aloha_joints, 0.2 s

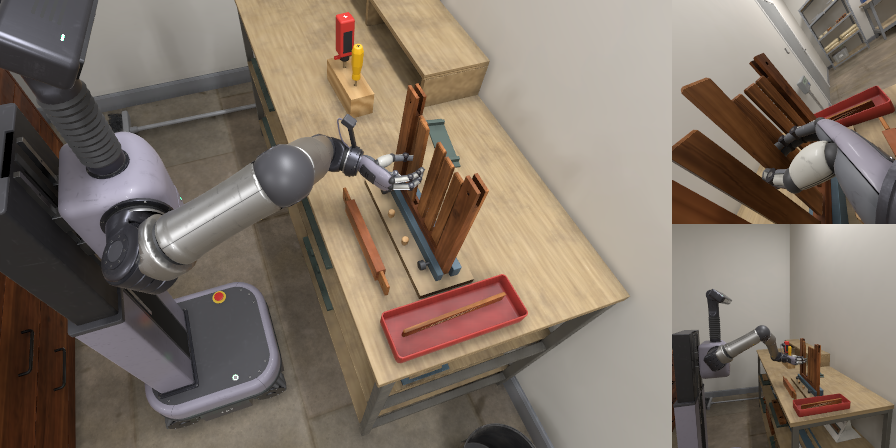R joints 123 6 42 101 48 94 50, 607 -72 192, 100 1 -3, 0 -99 -15, 24, tips 12 19 105, 20 54 106, 6 57 105, -8 36 47. Torso joints 699. Base. Camera 259 -578 877, 18 52 -84, 95 -32 1
[2.150, 0.111, 0.725, 1.768, 0.837, 1.649, 0.870, 0.30, 0.012, 0.019, 0.105, 0.020, 0.054, 0.106, 0.006, 0.057, 0.105, -0.008, 0.036, 0.047, 0.699, 0.000, 0.000, 0.000]

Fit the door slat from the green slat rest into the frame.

[2.135, 0.091, 0.722, 1.739, 0.846, 1.679, 0.877, 0.11, 0.013, 0.030, 0.103, 0.019, 0.047, 0.104, 0.005, 0.053, 0.104, -0.008, 0.036, 0.047, 0.699, 0.000, 0.000, 0.000]
